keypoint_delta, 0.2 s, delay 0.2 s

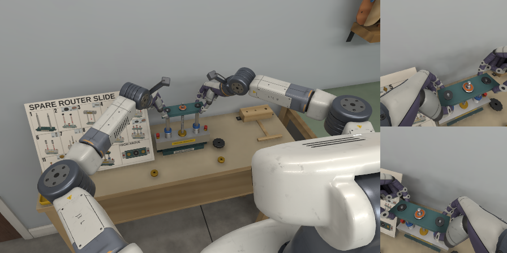R 60 671 811, -46 88 -13, -26 1 97, 27, tips 15 17 124, 15 74 125, 6 45 63, -10 43 56, -22 42 51. L -72 673 776, 47 87 11, 26 -1 -97, 27, tips 14 -17 124, 14 -74 125, 6 -45 63, -10 -43 56, -22 -42 51. Base. Camera 890, 2 70 72, 100 -4 0

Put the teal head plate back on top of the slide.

R502512500496501515504501485t501522495i503478495m500500500r500499500l501500500 L499511500497500514505500484t501477495i503523494m500500500r500500500l500500500 B500500500
